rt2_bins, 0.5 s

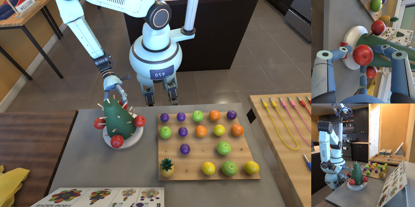R 237 -262 842, 84 17 -51, 52 -49 70, 63, tips 0 -40 146, 34 19 146, -34 20 146. Base. Camera 721 -167 1426, -60 10 -80, 25 97 -7

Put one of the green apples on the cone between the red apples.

0 105 130 154 127 134 136 139 128 128 128 128 128 128 128 128 128 128 128 128
